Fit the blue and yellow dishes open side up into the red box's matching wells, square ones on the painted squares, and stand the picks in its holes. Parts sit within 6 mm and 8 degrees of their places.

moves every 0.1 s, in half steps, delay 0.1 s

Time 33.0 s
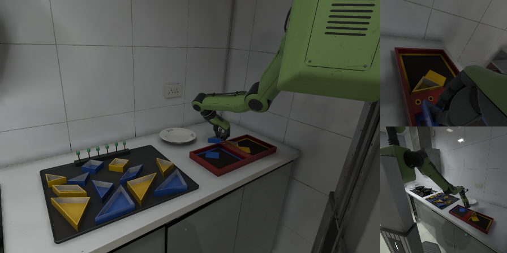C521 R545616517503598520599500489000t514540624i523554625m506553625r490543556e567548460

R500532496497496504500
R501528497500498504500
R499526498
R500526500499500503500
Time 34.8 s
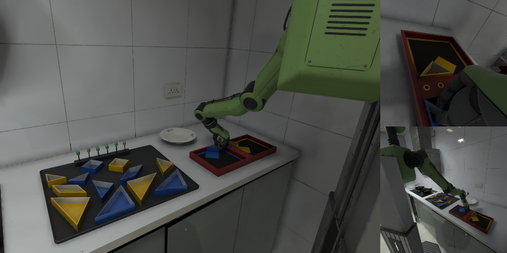C521 R545628518496598518600505492001t515538625i523555625m506554625r490543556e563548460

Rt499497500i500504500m500504500
Rt500495500i500505500m500505500r500499502
Ri500503500r500499505
Rr500499505
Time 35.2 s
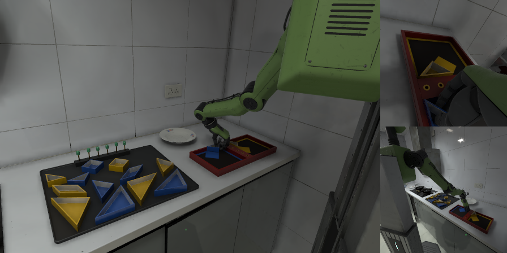C521 R545628518496598518600505492010t514535625i523560625m506559625r490542557e563548460

Rm500501500r500499506
Rr500499505
Rr500499504
Rr500499503
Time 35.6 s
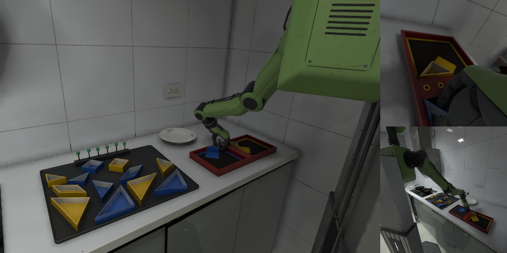C521 R545628518496598518600505492012t515533625i523560625m506560625r490541563e563548460

R500496500
R499486498501500497500
R499472498
R497458499502500495500
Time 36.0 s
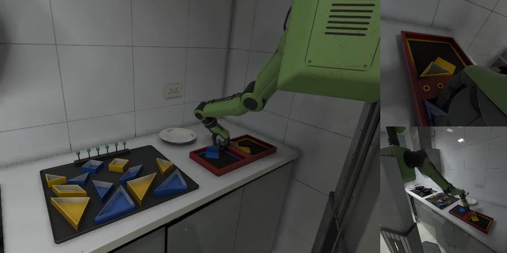C521 R545627518497598518600505492012t515533625i523560625m506560625r490540566e563548460

R495454489502500495500
R494460470500498496500
R487472444502494499500
R482486415504490507500
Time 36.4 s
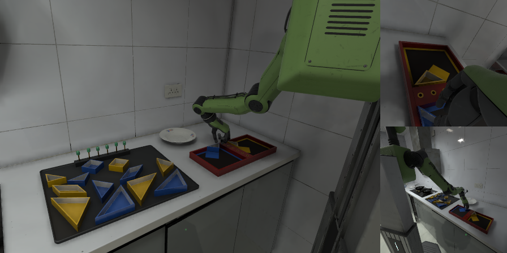C521 R543618514500598519600501494012t515533625i523560625m506561625r490540566e570551457

R476496394504486516500
R473498384502482521500
R470498383499484525500
R468500384494488523500
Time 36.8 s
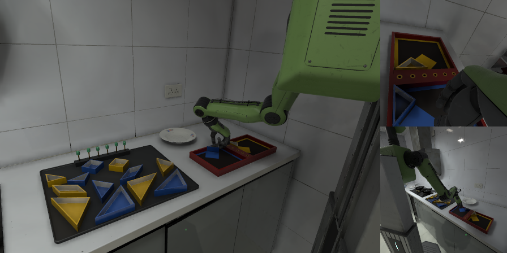C521 R539616495489597521599511503012t515533625i523560625m506561625r490540566e581557447

R467504391488494520500
R471504403487496513500
R477504418487498509500
R483502435487500506500
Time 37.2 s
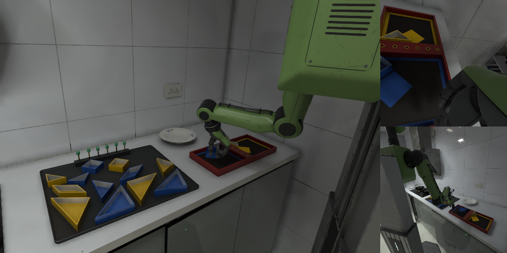C521 R532616471473596512596526507012t515533625i523560625m506561625r490540566e586563431

R487502457491500504500
R494502479
hold
hold
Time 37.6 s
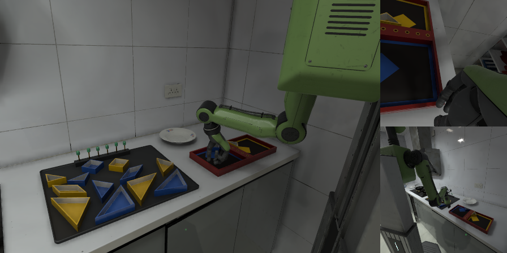C521 R530617463471595508596529506012t515533625i523560625m506561625r490540566e586564428

hold
B500500504
B500500517
B500500535
R497500499 B500500552
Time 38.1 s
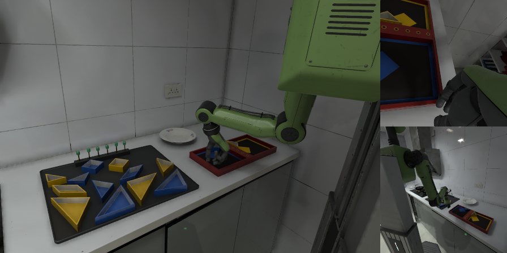C521 R529617462471595507595529508012t515533625i523560625m506561625r490540566e585564428

R496500500 B500500563
B500500568
B500500565
B500500557
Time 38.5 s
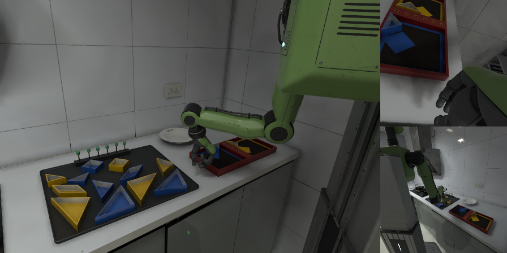C521 R512617452470595502593529523012t515533625i523560625m506561625r490540566e574564428

B500500544
B500500527
hold
R503500501
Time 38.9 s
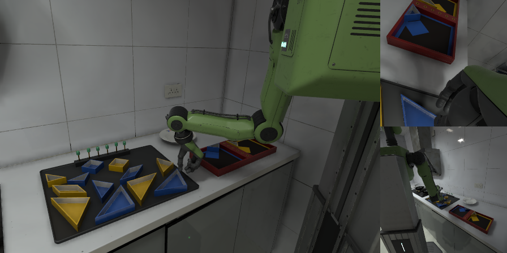C521 R501617443470595498589529536012t515533625i523560625m506561625r490540566e565564427

hold
hold
hold
hold
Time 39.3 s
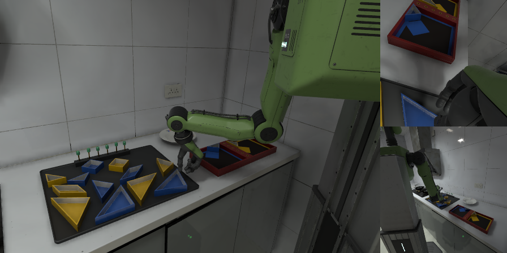C521 R501617443470595498589529536012t515533625i523560625m506561625r490540566e565564427

R499514503498502492500
R500530504496502484500
R497536504495502482500
R499534503494502483500
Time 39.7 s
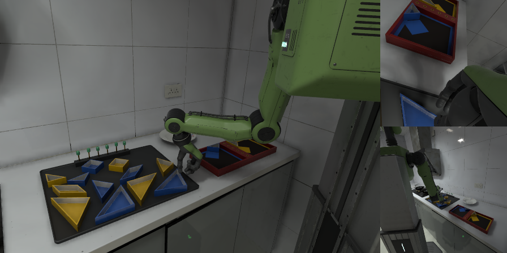C521 R502620443475597497591524535012t515533625i523560625m506561625r490540566e562564427

R500534500
R500534500
R503528501
R501518502
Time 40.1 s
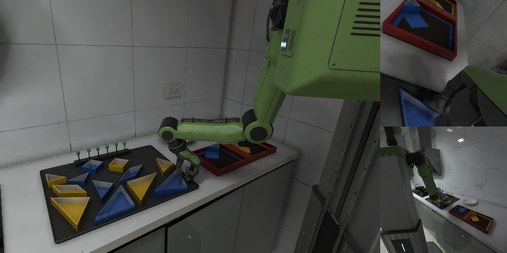C521 R502628444483598495593518533012t515533625i523560625m506561625r490540566e557564426

R500510500500500500500
hold
hold
hold
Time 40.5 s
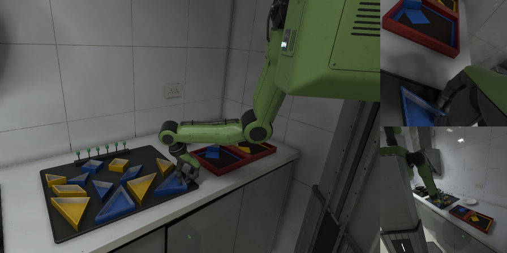C521 R502630444483598494593518533012t515533625i523560625m506561625r490540566e557564426

Rt500506499i500496500m500496500
Rt500506499
Rt500505500i500496500m500495500
Rt500499500i500496500m500495500
Ri500496500m500495500
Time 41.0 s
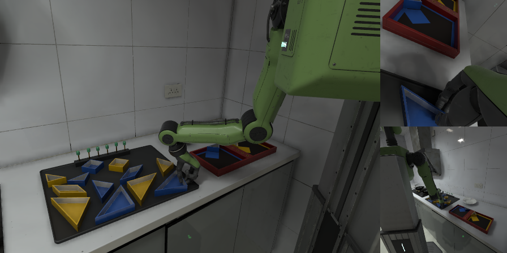C521 R502630444483598494593518533004t515538624i523556625m506556625r490540566e557564426

Ri500496500m501500500
Rt501503499i500500499m500499499
Rt501511497i499497498m500496497r500501498
Rt502517494i498494497m499493496r500500497
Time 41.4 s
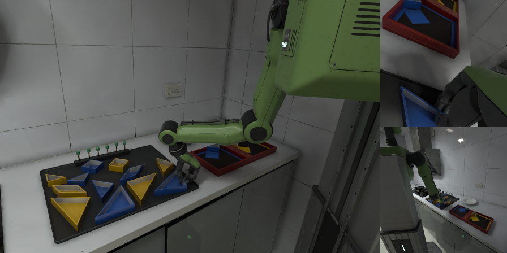C521 R502630444483598494593518533003t515536624i524553625m507554625r490540566e557564426

Rt502517494i498492497m499492496r500500497
Rr500500497
Rr500500497
Rr500500497
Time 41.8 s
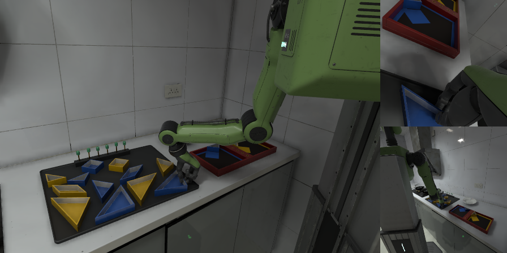C521 R502630444483598494593518533000t515539624i523553624m506553624r490540563e557564426

Rr500500497
hold
R499494498t501516494i499493497r500501497
R499484498
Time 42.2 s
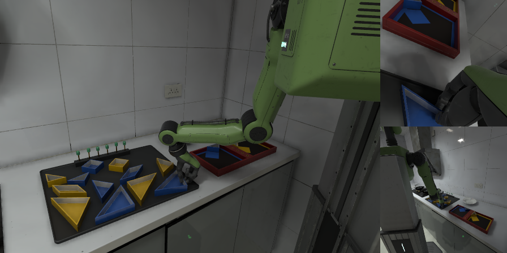C521 R502630444483598494593518533000t515539624i523553624m506553624r490540559e557564426

R501472497501500502500
R501462497503500505500r500501499
R505452497506500513500
R507444496508500521500
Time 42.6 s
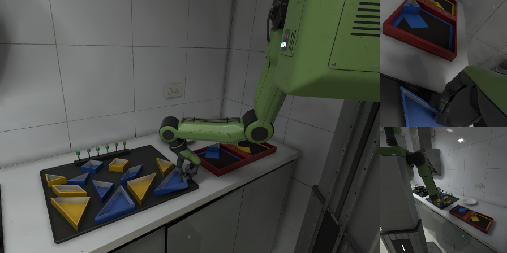C521 R502625444481598495592519533000t515538624i524552624m506553624r490541557e559564426

R519448506509490522500i498494498r500501499
R538462526508474516500
R553478543509458504500
R562488552510450497500
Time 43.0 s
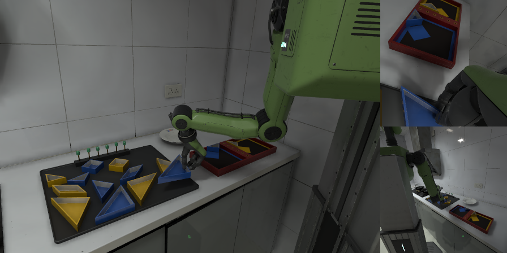C521 R505615446469595499586529542000t515539624i523553625m506553624r490543556e571563430

R563494553510446493500
R564494551510444488500
R562494547510444488500
R558494545510446488500
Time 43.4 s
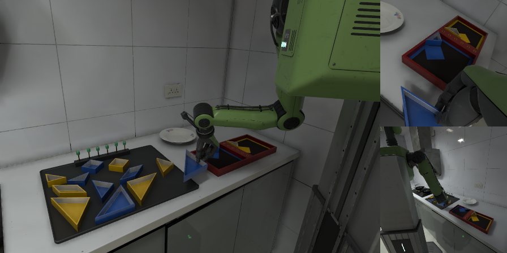C521 R519613457474596495565521573000t515539624i523553625m506553624r490543555e588556441

R557494543509446487500
R554494540508446485500
R551494539507446483500
R548496537507448483500
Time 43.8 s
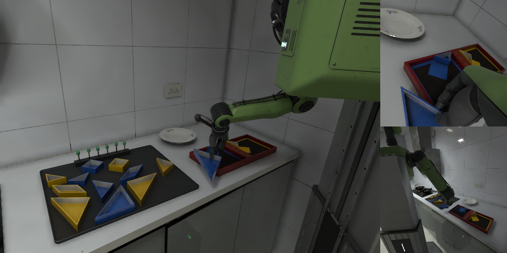C521 R531612466486599493532511594000t515538624i523553625m506553624r490543555e601543453

R544496534504448482500
R541496533503446483500
R538498530502446481500
R534498528502446481500
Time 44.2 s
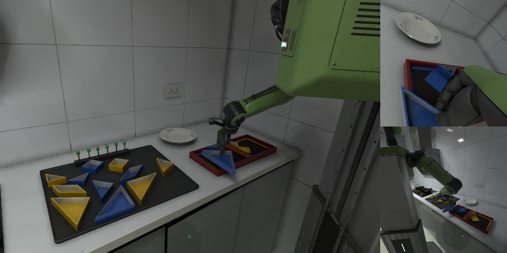C521 R541611473502600495495506600000t515538624i523553625m506553624r490543555e606528465

R530498525500448482500
R527498522499448480500
R524498517497450481500
R520498512495454482500
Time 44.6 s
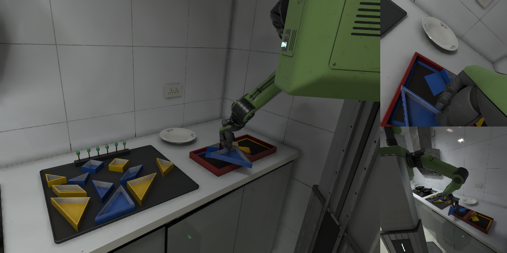C521 R549611480519598499455509589000t515538624i523553625m506553624r490543555e603510478

R515498508495462487500
R512498505496472488500
R508498503498482492500
hold
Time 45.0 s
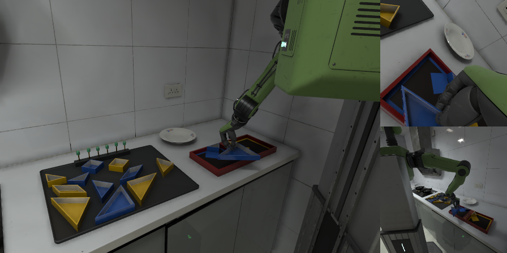C521 R552611482528596502435517574000t515538624i523553625m506553624r490543555e598502483

R502500499499498498500
hold
Rt500516494
B500500503
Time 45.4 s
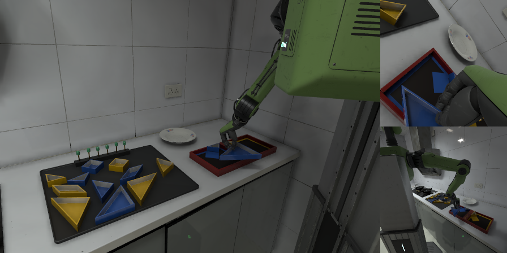C521 R552611482528596503434517573000t515538624i523553625m506553624r490543555e597502483

B500500510
B499500521
R499498498 B499500532
B498500543
